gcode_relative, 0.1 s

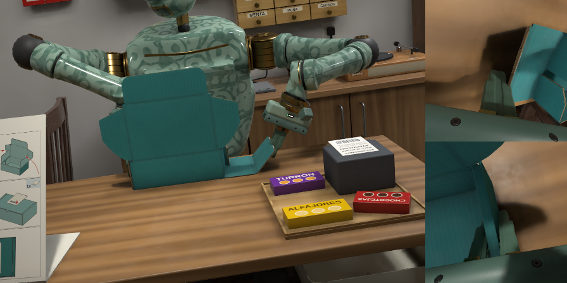R 527 -156 867, 48 0 -88, -1 -100 0, 10. L 510 193 868, 0 -48 -88, 1 -88 48, 0. Base. Camera 1850 61 1300, -96 -1 -28, 3 99 -13

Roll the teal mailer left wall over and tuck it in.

T1 G91 G1 X0.0 Y0.0 Z0.0 A0.0 B0.0 C0.0 S8.7
T2 G91 G1 X0.0 Y-7.8 Z4.5 A-0.2 B0.0 C-0.1 S0.0
M100 (base) -0.1 -0.1 -0.1
